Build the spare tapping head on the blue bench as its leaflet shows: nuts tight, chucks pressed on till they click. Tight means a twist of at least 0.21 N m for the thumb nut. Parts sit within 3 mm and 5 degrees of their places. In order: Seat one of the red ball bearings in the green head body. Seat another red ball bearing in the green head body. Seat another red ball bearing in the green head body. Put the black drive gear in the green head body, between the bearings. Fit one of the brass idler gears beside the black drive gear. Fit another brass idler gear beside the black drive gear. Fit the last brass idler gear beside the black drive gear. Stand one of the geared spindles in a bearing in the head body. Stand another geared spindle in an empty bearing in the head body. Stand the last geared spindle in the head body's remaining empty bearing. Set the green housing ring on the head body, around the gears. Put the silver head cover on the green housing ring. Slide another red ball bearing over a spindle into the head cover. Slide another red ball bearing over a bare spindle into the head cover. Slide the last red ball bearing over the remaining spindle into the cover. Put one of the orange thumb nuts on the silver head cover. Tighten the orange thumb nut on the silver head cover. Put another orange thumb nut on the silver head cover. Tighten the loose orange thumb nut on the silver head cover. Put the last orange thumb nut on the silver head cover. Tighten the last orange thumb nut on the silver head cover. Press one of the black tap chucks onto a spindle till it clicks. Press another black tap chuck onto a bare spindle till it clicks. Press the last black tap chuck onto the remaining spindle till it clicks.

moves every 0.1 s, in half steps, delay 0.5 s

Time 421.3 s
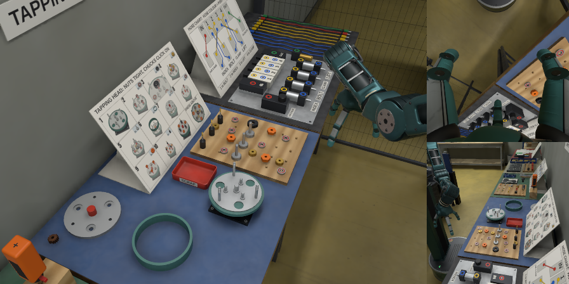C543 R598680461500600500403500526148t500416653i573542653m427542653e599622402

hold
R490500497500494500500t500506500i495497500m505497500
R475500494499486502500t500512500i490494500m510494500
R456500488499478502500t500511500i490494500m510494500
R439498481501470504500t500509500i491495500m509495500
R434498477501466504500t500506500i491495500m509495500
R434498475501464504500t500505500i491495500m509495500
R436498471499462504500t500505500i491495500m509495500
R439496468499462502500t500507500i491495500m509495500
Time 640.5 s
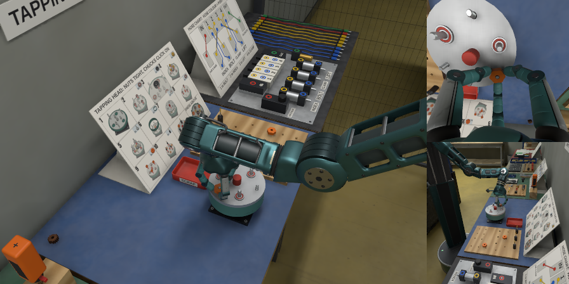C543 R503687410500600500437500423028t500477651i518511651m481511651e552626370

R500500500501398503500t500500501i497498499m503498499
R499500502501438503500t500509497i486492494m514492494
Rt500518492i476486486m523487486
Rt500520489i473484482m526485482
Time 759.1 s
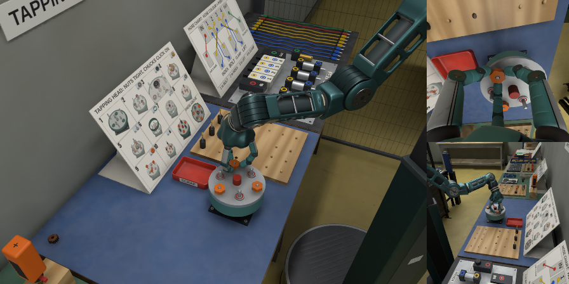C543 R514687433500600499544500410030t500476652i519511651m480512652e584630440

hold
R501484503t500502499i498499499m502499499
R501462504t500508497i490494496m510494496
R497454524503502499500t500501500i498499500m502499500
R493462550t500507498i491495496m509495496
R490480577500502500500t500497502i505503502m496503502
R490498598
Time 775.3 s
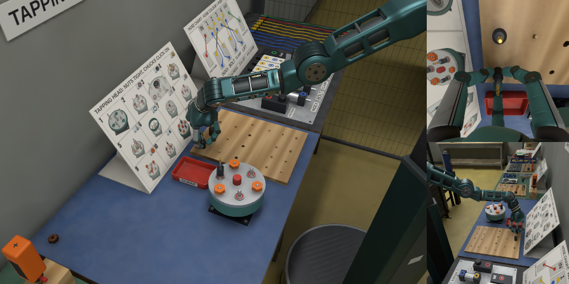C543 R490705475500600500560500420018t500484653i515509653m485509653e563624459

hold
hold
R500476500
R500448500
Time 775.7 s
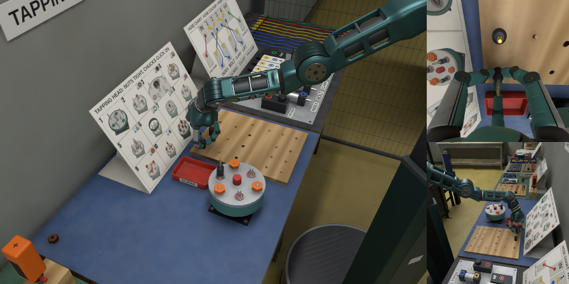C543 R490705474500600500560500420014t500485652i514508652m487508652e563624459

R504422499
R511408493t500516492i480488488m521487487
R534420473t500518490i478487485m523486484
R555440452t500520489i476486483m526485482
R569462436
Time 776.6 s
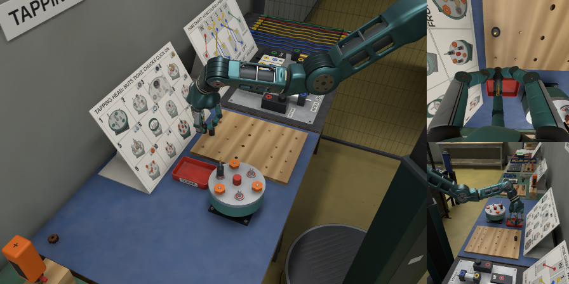C543 R493686472499600500560500420014t500485652i513508652m487508652e570633458

R540480401
R528478398
R520478395
R510478394
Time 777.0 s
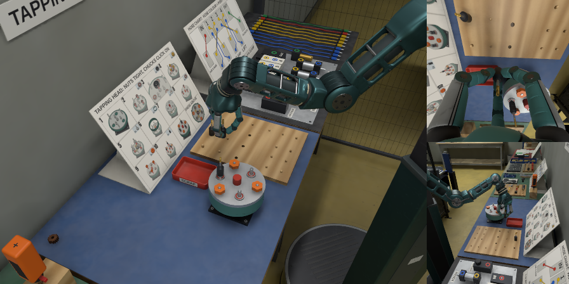C543 R508679457499600500560501420014t500485652i513508651m487507652e581642451

R502482396
R495492404
R490506417
R492528447
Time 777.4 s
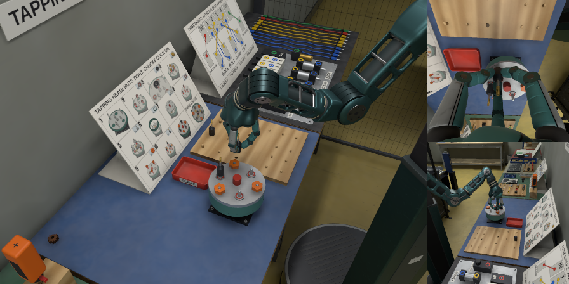C543 R517674436499600500560500420014t500485652i513508651m487507652e585643442

R497542476
R499530496
R500510500
hold
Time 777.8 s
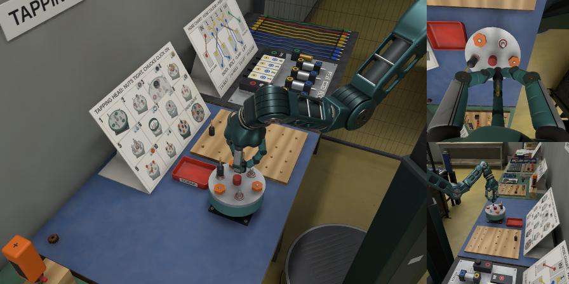C543 R517671414500600500560500420014t500485652i513508651m487507652e582637430

hold
R500500500
R498502499
R496502501
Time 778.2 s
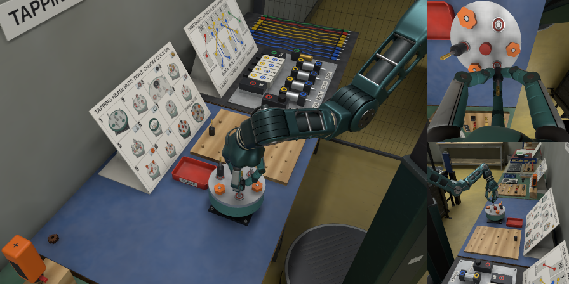C543 R516677406500600500560500420014t500485652i513508651m487507652e581635426

R497502501
R500504500
R502508501
R502510501
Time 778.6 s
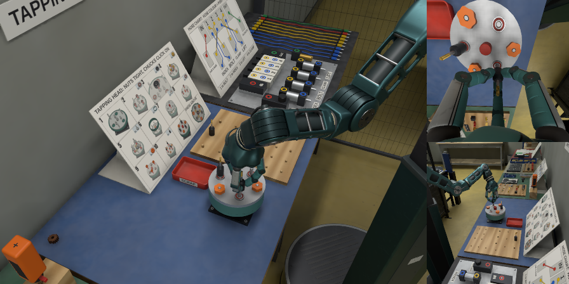C543 R516678406500600500560500420014t500485652i513508651m487507652e582635426

R500512500
R500512500
R500510500i476485483m525484482
R500510500i476485483m525484482
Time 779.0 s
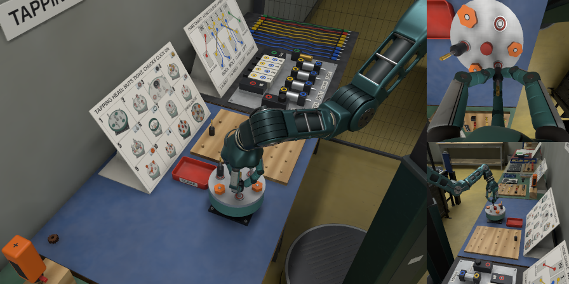C543 R516678406500600500560500420014t500485652i513508651m487507652e581635426

R500510500i476485483m525484482
R500510500i476485483m525484482
R502512501i476485483m525484482
R502516501i476485483m524484482
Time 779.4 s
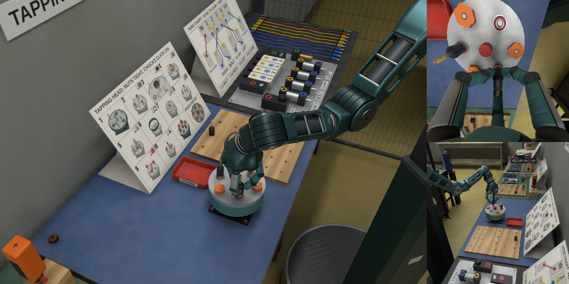C543 R516681406500600500560500420014t500485652i513508651m487507652e582635426

R502520501i476485484m524484483
R500522500i477485484m524484483
Ri477485484m524484483
hold
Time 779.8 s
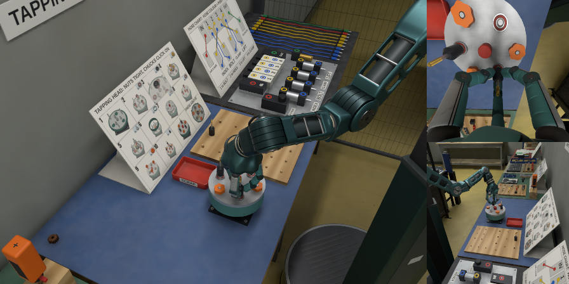C543 R516683406500600500560500420013t500485652i513508651m487507652e582635427

hold
R502510501
R502504501t500515492i481489488m520489487
R500502500t500505498i493496497m507496497
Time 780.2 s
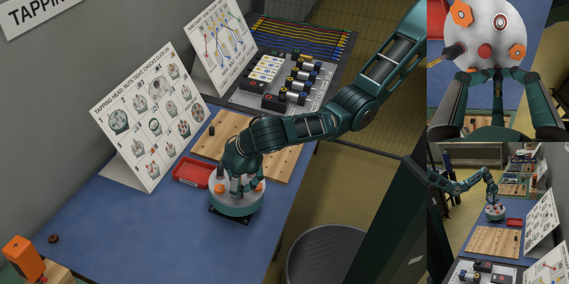C543 R516683406499600499560500420013t500485651i513508651m487507652e582635427

Rt500499500i501500500m499500500
Rt500499500
Rt500499500i501501500m499501500
Rt500498500i501501500m499501500
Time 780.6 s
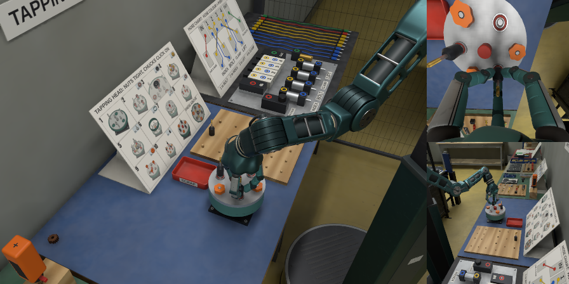C543 R516683406499600500560500420013t500485652i513508651m487507652e582635427

Rt500496500i504502500m496502500
Rt500495500i504502500m495503500
Rm496502500
hold
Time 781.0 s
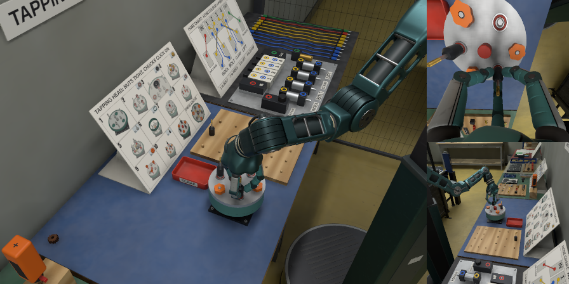C543 R516683406500600500560500420018t500483652i515509652m485508652e582635427

hold
hold
R500476500
R500448500t500499500i501501500m499501500
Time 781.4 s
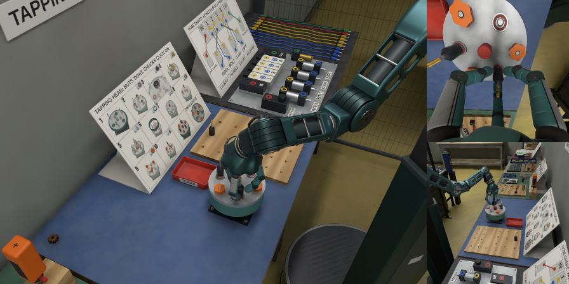C543 R516683406500600500560500420026t500478652i518511652m481511652e582635427

R500420500
R501408504
R497416516
R492438533
R487474561
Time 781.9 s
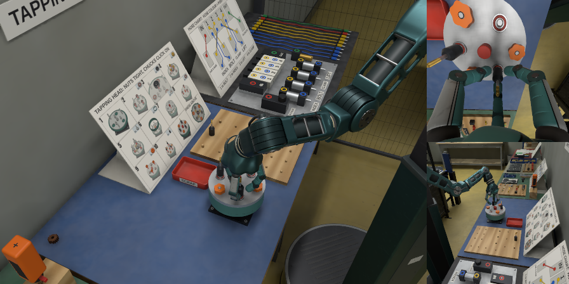C543 R516682406500600500560500420029t500477652i519511652m480511652e582635427

R482506584
R479526598
R479530600
R479532600
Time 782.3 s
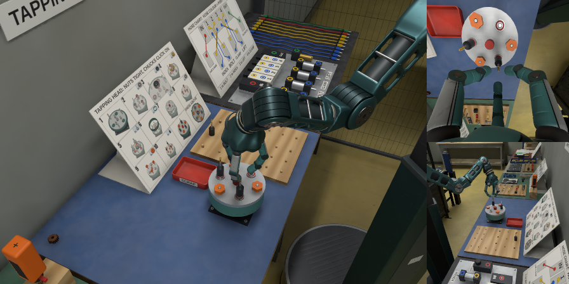C543 R516664407499600500560500420031t500477652i520512652m479512652e578632425

R479530598
R479530600
R477530600
R479532600
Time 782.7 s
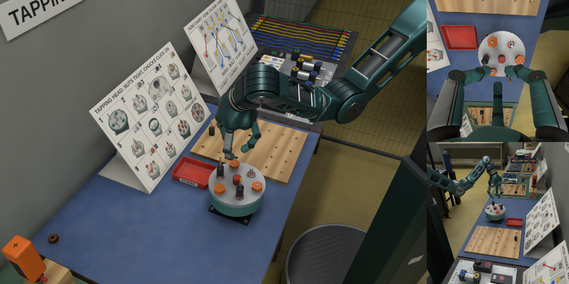C543 R512663424500600500560500420031t500477652i520512652m479512652e577634434

R479532600
R479530600
R479528598
R479530600
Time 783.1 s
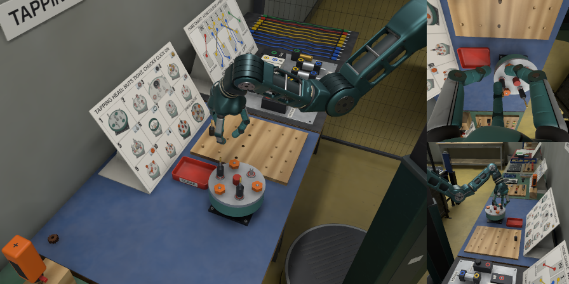C543 R507669445500600499560499420031t500477652i520512652m479512652e577638445

R478536596
R482552576
R490568551
R496570526
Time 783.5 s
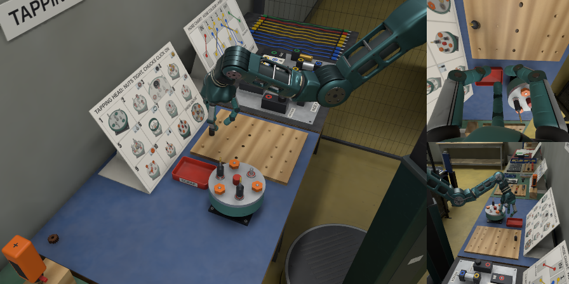C543 R502676467500600499560499420031t500477652i520512652m479512652e576638456

R498560508
R499534497
hold
hold
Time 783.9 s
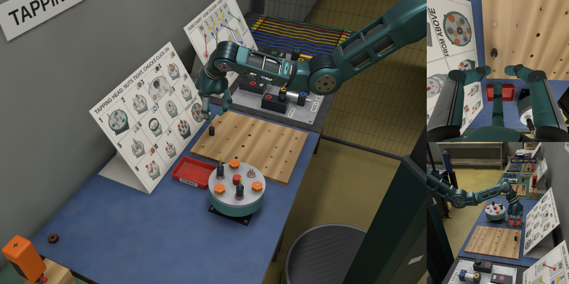C543 R498685487501600499560499420031t500476652i520512652m479512652e573635465

R502500501
hold
hold
R500510500
